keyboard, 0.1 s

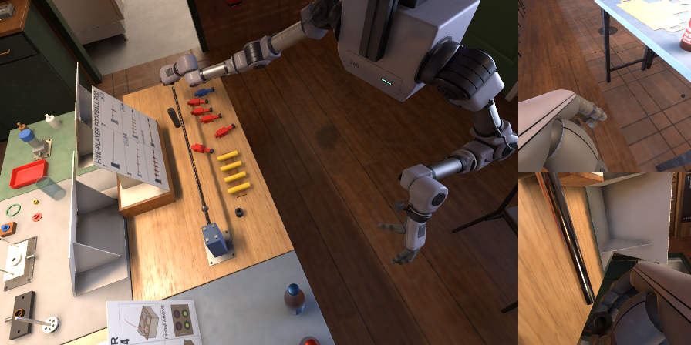R -543 904 1207, -26 71 65, -95 -5 -32, 23, tips 14 28 124, 22 65 125, 5 66 125, -12 43 56, -28 40 51. L 312 958 349, -49 86 16, -26 -31 91, 96, tips 15 12 123, 26 -105 124, 5 -106 125, -16 -106 122, -40 -102 103. Base. Camera 1873, -9 82 56, 99 11 0

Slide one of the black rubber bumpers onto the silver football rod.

R> f1 x15 thumb 0 -3 1
